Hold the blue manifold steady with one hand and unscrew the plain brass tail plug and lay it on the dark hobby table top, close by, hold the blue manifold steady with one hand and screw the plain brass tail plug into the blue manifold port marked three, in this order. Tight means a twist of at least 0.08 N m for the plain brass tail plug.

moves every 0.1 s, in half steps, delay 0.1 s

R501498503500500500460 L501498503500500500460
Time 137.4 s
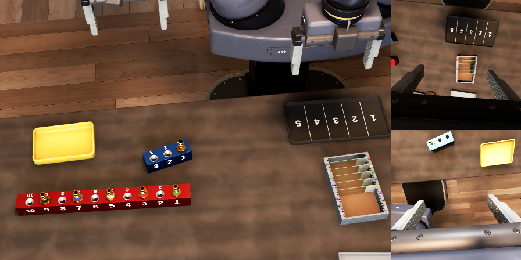C555 R470707450500600500400500491110e484640526 L555708426500600500600500509110e597644492

R504502497500508500460 L494504504504492500460
R505510489500520500460 L481514507513480502460
R508514484500528500500 L472524507518472504460
R508516484500532500460 L468526507520468505467
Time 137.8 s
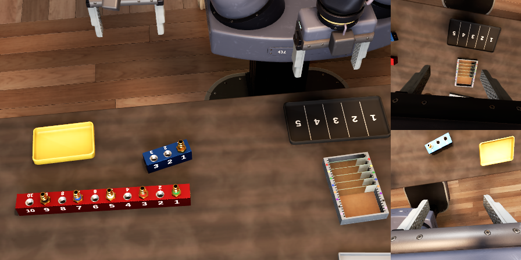C555 R470708448500600500400500500089e484640525 L552710427499600506598500518081e595645490

R508514484500532500460 L468524507519468507500
R508514484500532500473 L468524507519468507500
R509514482499532502500 L466524506518468509500
R508516484499532502500 L466524506518468509500
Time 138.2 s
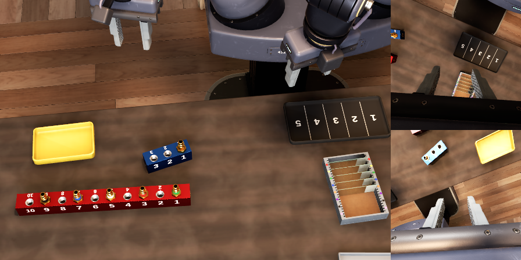C555 R471712444500600500403500522040e483640521 L545715427492598518592500540056e590650484

R508516484500532500500 L464524505517466510500
R509516482500532500500 L464524505516466512500
R509514482500530500500 L464522505515468514500
R509514482498530499500 L464522505515468514500
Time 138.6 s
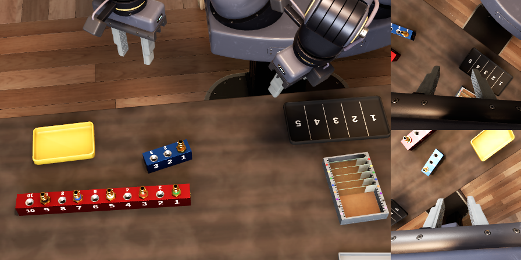C555 R472715440500600501410500544040e482640516 L537720428480594527580500561056e588653480

R508514484498532499500 L465522503515468514500
R508516484500532500500 L463522502515468516500
R508516484500532500500 L463522502512468517500
R509514482499532502500 L463522502510468516500
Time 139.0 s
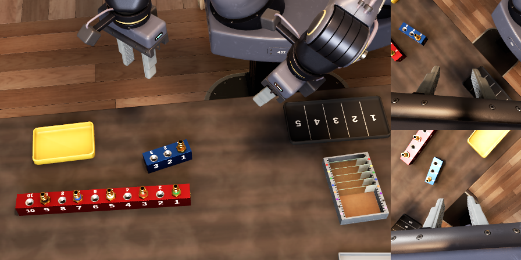C555 R474719436500600501422500563040e481640512 L530725428464588530564500577056e589655477

R508514484499532502500 L463522502510466516500
R509516482500532500500 L464524501511466519500
R507516481500532500500 L463524498508468520500
R507516481500532500500 L463524498508468520500
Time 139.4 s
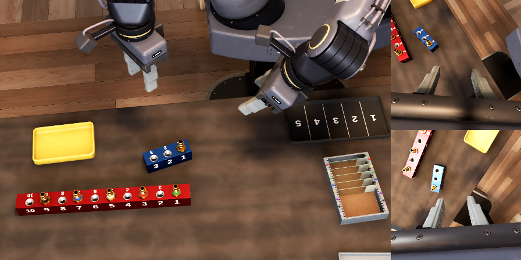C555 R475722432500600501439500579040e481641508 L522730428447581527544500590056e590655476

R508514484499532502500 L463522498507468519500
R508514484497532501500 L465522499506468520500
R508514484498532499500 L466522497503466521500
R508516484500530500500 L466524497503468521500
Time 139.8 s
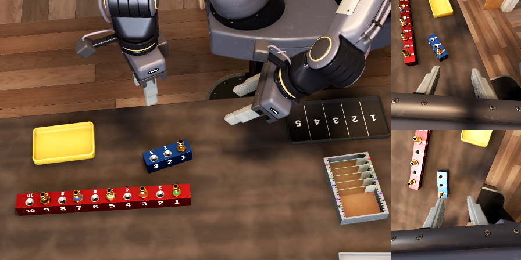C555 R476726428500600500459500591040e480642503 L514735427432571516523500597056e592656475

R508516484500530500500 L466524497501468521500
R509516482500532500500 L464528496501468521500
R507514481500532500500 L465526494499466520500e513516477
R507514481499532502500 L468528493499466521500e523526466
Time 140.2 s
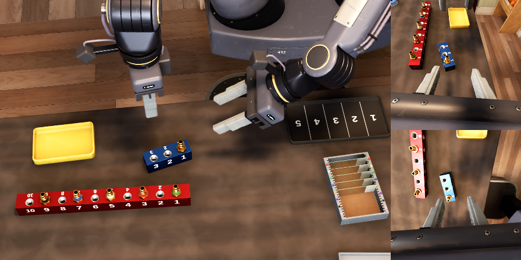C555 R478729424500600500480500598040e480643498 L506741426420560500500500600056e595657473

R507512486499528502500 L471526495498470519500e532536456
R508510488500524500500 L479522497497476516500e536542453
R505508489498520499500 L481516498498480514500e525538461
R505510489498520499500 L482518500498480513500
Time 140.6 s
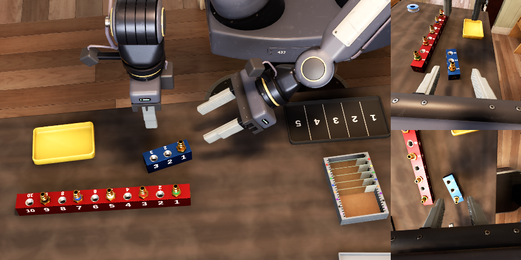C555 R479732421500600501499499600040e480644494 L500746425415550483480500598056e600663465

R505510489500522500500 L478520500497480512500
R505510489500524500500 L479520499494478513500
R503508493500518500500 L486512493495482511500
hold
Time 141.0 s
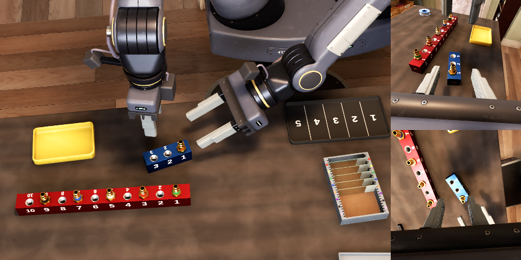C555 R479734418500600500513500599040e481645491 L496750425414543472469500595056e594666464

R504498500 L504500497499496502500
hold
hold
hold
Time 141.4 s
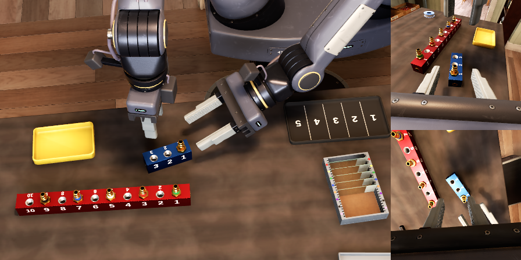C555 R479735418500600500516500599040e481646490 L496751424415541467464500593056e590666465

hold
hold
R503496504 L503496504
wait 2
R503498504
hold
R505500503499500502496 L500502500
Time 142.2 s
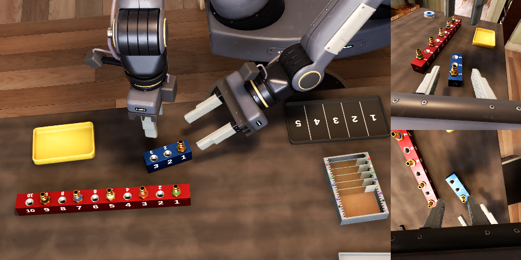C555 R480734418500600500516500599040e481645490 L496751424415541467464500593056e590666466

R509508504 L494514499
R517516506 L487528496
R521524508 L482540496
R526528510 L482544496
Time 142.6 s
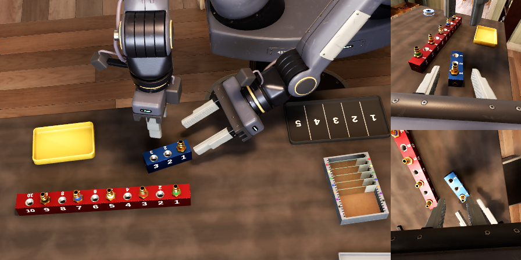C555 R482737418500600500516500599036e481645490 L494755423415541467464500593056e588668464

R528530511 L487538498
R529530509 L494530499
R527526508 L497524501
R523522509 L499516502500502500460
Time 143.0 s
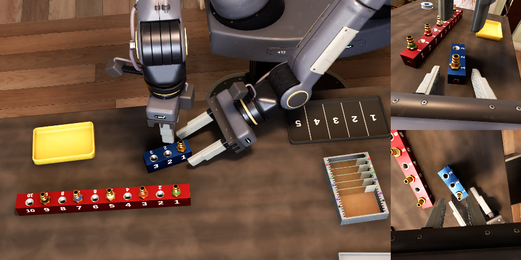C555 R487743420500600500516500599036e482646488 L491763422415541467464500593056e583674462

R519518507 L501508503500502500460
R514514507 L502500501500500500460
hold
L501498503498500499460
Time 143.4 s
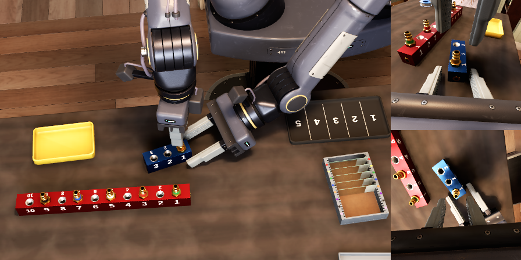C555 R490747421500600500516500599036e483646487 L491764422415541468465500594041e582676461

L502498501500500500466
L502498501500500500500
hold
hold
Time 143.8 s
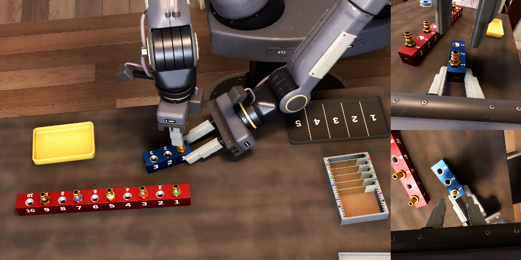C555 R490747421500600500516500599036e483646487 L491764422415541468465500594030e582676461

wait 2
R502516501500502500489
R501534498
R501544498
R502540501
